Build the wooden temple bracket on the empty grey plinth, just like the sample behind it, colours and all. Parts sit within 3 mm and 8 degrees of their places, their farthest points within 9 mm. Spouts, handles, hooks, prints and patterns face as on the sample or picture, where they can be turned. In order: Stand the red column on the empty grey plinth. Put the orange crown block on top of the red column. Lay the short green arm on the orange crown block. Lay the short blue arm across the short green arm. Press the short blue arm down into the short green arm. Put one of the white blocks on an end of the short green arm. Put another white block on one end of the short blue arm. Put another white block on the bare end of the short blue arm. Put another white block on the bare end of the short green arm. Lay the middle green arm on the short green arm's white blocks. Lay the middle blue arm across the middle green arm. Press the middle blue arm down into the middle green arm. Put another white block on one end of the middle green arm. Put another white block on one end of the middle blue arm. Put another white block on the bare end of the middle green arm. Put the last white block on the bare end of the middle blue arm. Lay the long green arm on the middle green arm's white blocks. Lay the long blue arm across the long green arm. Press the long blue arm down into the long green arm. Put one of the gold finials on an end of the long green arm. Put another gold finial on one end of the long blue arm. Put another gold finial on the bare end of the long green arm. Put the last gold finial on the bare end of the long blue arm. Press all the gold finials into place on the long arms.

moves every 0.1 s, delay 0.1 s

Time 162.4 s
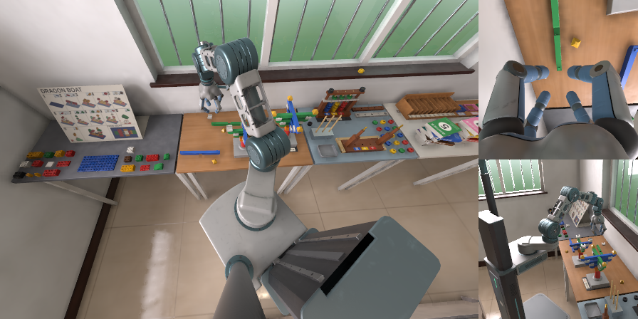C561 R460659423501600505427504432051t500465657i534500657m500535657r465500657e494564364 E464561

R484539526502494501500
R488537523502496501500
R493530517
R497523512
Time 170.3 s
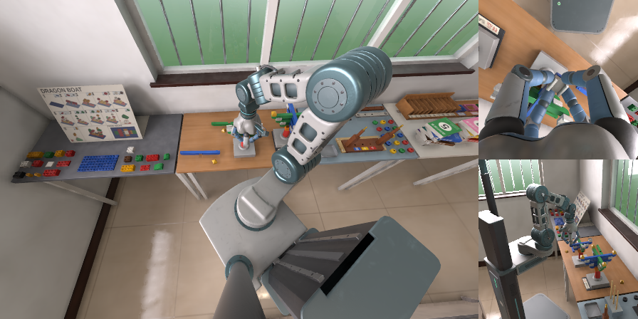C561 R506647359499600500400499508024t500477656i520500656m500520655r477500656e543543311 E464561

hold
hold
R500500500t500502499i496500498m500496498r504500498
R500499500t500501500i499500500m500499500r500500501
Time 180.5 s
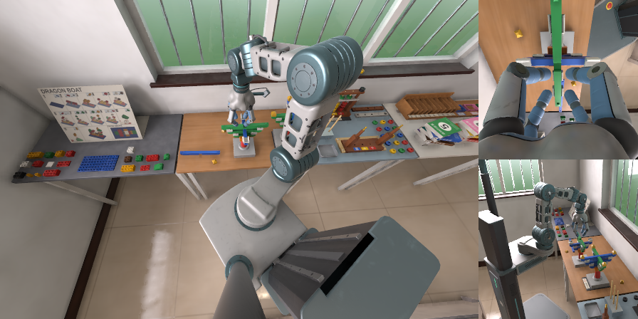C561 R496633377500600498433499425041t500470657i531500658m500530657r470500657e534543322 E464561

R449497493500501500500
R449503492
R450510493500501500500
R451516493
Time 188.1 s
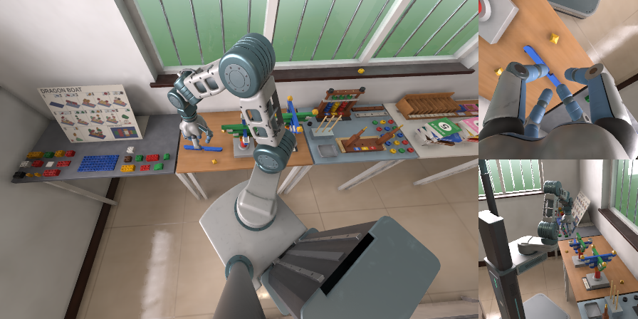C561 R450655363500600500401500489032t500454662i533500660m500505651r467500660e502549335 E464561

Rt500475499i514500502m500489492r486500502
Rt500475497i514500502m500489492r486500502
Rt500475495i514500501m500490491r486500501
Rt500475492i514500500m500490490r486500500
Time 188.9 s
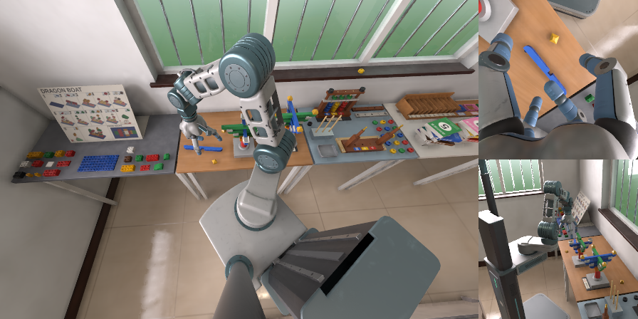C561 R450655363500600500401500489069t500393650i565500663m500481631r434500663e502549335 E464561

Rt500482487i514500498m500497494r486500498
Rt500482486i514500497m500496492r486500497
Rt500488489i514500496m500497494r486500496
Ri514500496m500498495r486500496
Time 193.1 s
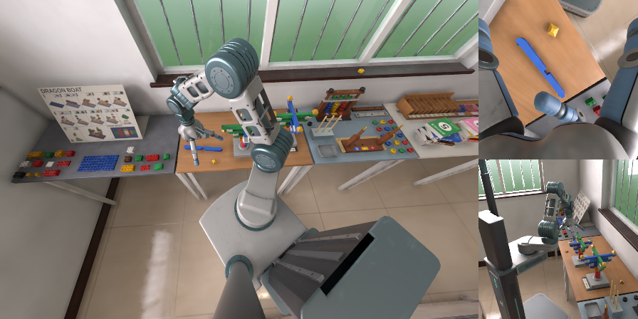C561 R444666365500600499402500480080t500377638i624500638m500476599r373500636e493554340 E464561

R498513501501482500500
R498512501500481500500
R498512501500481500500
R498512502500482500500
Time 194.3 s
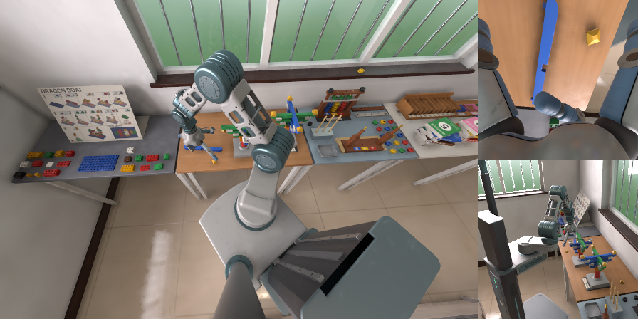C561 R443681368500600500448500414080t500377638i624500638m500476599r373500636e485562344 E464561

R501510505500481500500
R502510507500482500500
R502510508500482500500
R503509510500482500500
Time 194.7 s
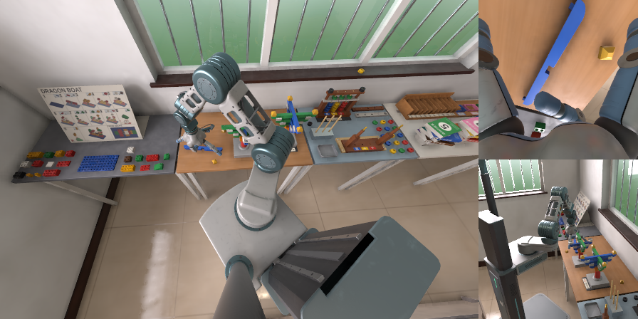C561 R443685371500600500474500403080t500377638i624500638m500476599r373500636e483564347 E464561

R504507514500485500500
R505506516501488500500
R504506515501493500500
R503506512
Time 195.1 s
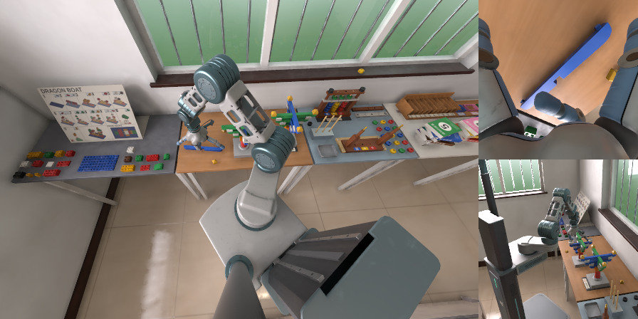C561 R445688376500600500492500400080t500377638i624500638m500476599r373500636e483567351 E464561

R502506507
R501507502
hold
hold
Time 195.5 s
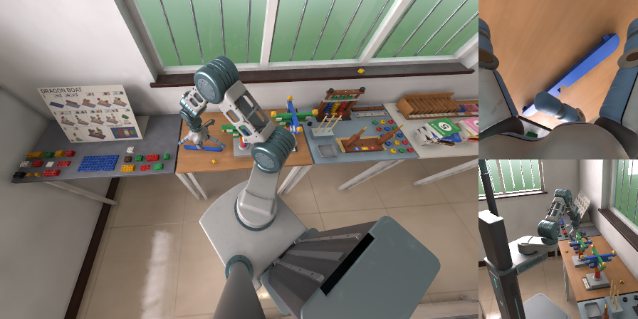C561 R446690378500600500492500400080t500377638i624500638m500476599r373500636e483569352 E464561

hold
R500505500i502500498r498500498
R499509500
R499511500
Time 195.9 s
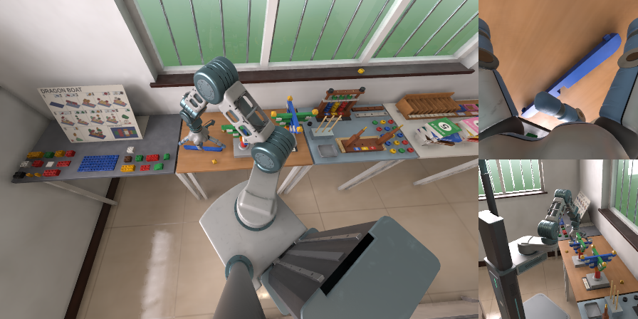C561 R446692378500600500492500400080t500377638i624500638m500476599r372500634e482570353 E464561

R499510499r498500498
R500508499r498500498
R500506500
hold
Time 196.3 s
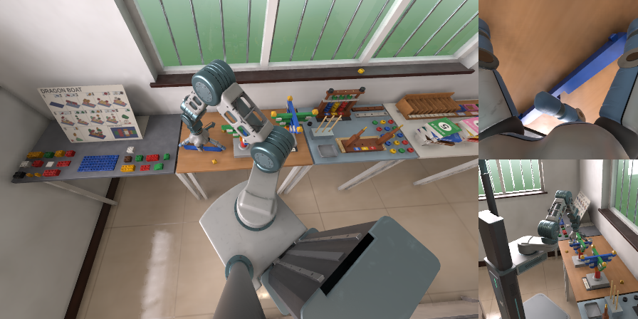C561 R446696378501600500492500400080t500377638i624500637m500476599r370500632e480572354 E464561

R499501500500500501500r499500499
hold
R500501500
hold
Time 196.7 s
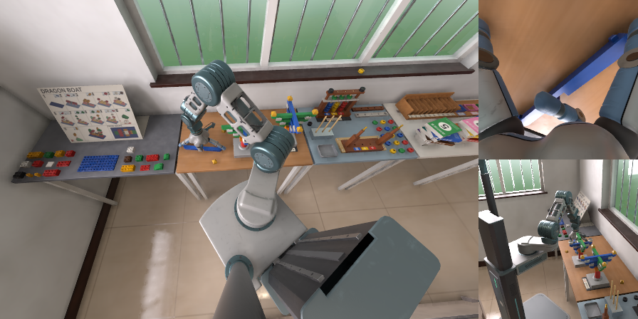C561 R445696378500600500492500400080t500377638i624500637m500476599r370500632e480572354 E464561

Ri501500500
Rr505500506
Ri494500505
Ri494500505r505500505
Ri494500505r505500505
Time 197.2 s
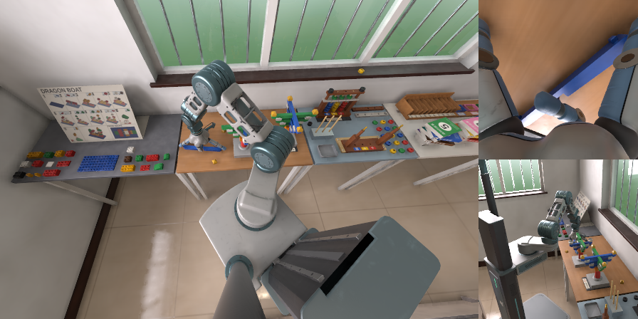C561 R445696378500600500492500400080t500377638i625500637m500476599r372500634e480572354 E464561

Ri494500505
hold
Rr505500505
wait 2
Rr500500499
Rr504500504
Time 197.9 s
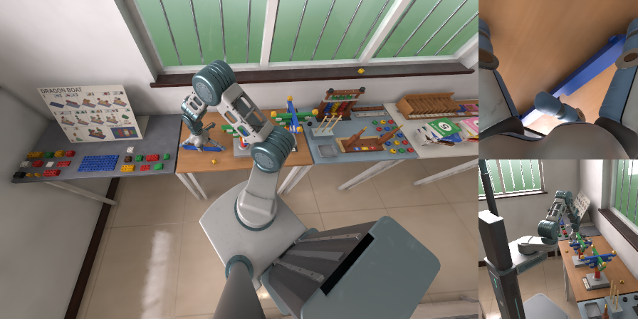C561 R445696378500600500492500400080t500377638i624500638m500476599r373500635e480572354 E464561

hold
hold
Rr504500504
Rr503500503
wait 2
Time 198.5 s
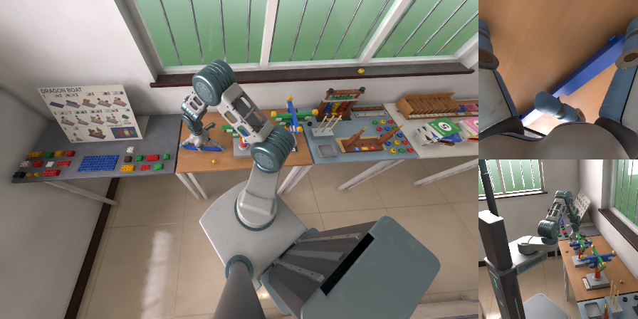C561 R445696378500600500492500400080t500377638i623500638m500476599r373500635e480572354 E464561

hold
Ri494500505r502500502
Rr503500503
hold
hold
hold
hold
hold
hold
hold
Rr502500502
Rr503500504
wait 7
R500491500
R500481500
R500479500504500499500
R500483499509500499500e505490482
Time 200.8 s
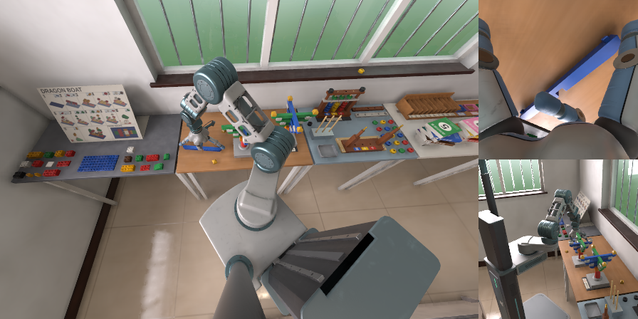C561 R445690378500600503492503400080t500377638i618500643m500476599r376500638e482568351 E464561

R499488498514500499500t500497497
R500490498517501499500
R499491498519500498500
R499492498520500498500
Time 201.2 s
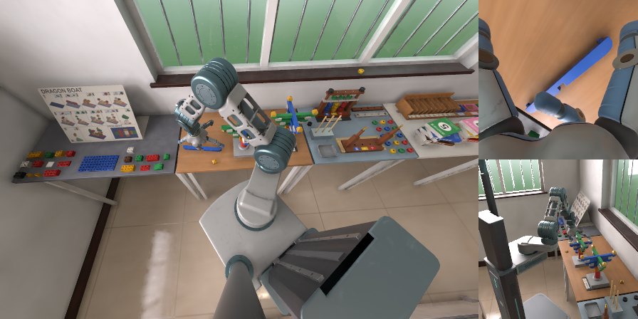C561 R445686378502597525492525404080t500377638i618500643m500476599r376500638e481565341 E464561

R500493498520500498500
R500494498520500498500
R500494498520500498500
R500493498520500498500
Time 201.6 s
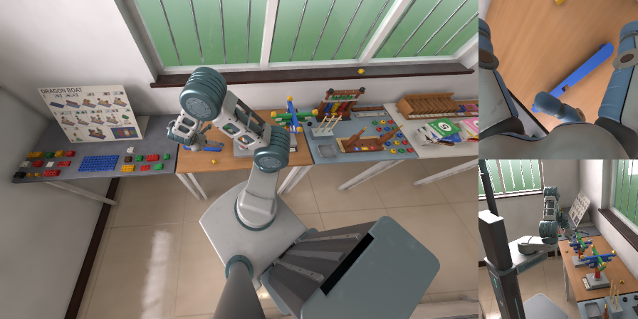C561 R446682378504586552493552415080t500377639i618500643m500476599r376500638e475566330 E464561

R499493498519500498500
R500495498519500498500t500497497
R500501498518500498500
R500507498518500499500
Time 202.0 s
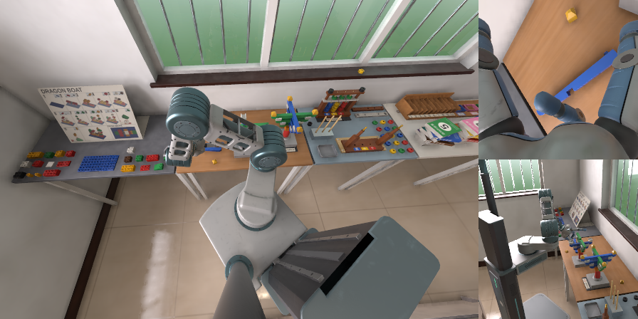C561 R446680378506569573494573432080t500378639i618500643m500476599r376500638e465573319 E464561

R499511499518500499500
R499512499517500498500t500497497
R500514499511500499500
R501516499505500500500
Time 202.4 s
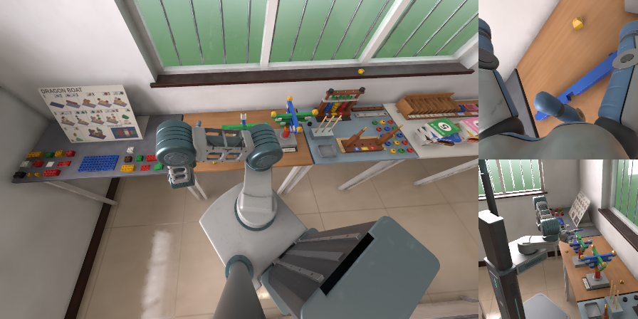C561 R445684378507551586495586450079t500378639i618500643m500476599r376500638e455589309 E464561

R501514500t500497497
R500510500
R500505500e503505501
Rt500497497e504501501
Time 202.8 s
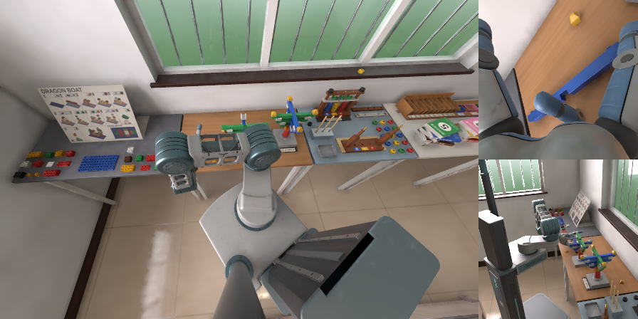C561 R445689378507549587495587451079t500379639i618500643m500476599r376500638e453594308 E464561

hold
hold
R500504500t500497497
R500507500
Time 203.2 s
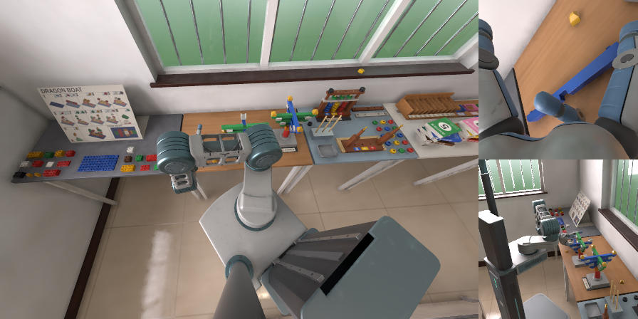C561 R445689378507550587495587451078t500379640i618500643m500476599r376500638e454594308 E464561

R500508500t500497497
R500508500t500497497
R500508500
R500509501t500497497
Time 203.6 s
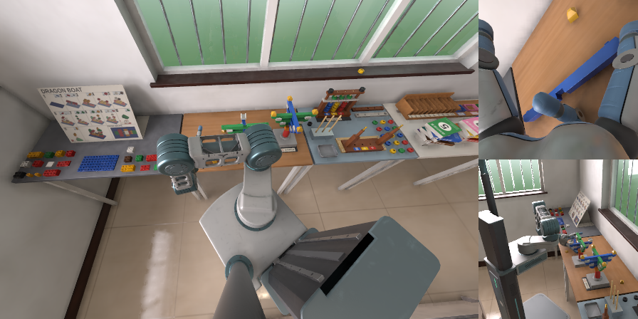C561 R445691378507550586495587450074t500380641i618500643m500474595r376500638e452596309 E464561

Rt500496497
Rt500496497m500503505
hold
Rt500497497
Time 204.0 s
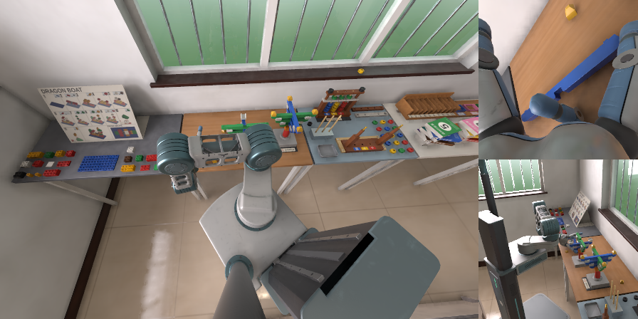C561 R445692378507551586495586449076t500378639i618500643m500473592r376500638e453596309 E464561

Rt500497497i505500495m500502503r498500498
Ri506500495m500502504
Rt500497497i506500495m500502504
Ri504500497r498500498
Ri503500497r498500498
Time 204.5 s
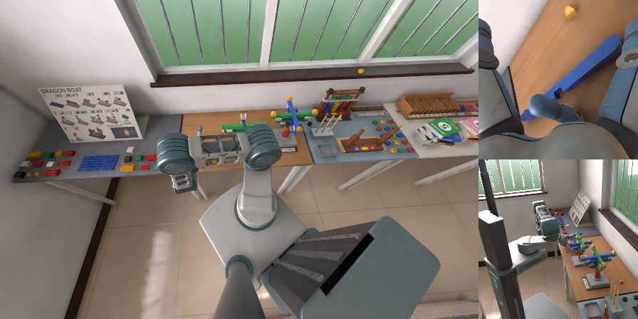C561 R445692378507551586495586449074t500379639i624500638m500472591r374500636e453596309 E464561

Rt500497497i502500498m500501503r498500498
Rr498500498
Rt500497497r498500498
Rr498500498
R501504502502500499500t500497498m500502504r498500498
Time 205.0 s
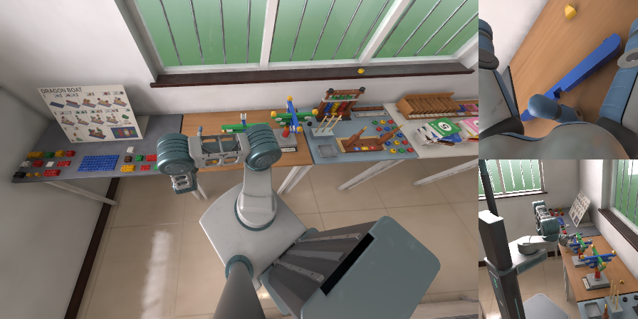C561 R445692378507551586495586449073t500380640i626500636m500472590r371500634e452596309 E464561

Rm500501503r498500498
Rt500497497r498500498
Rt500497498m500502503
R501502502m500502503
R500497501t500498498
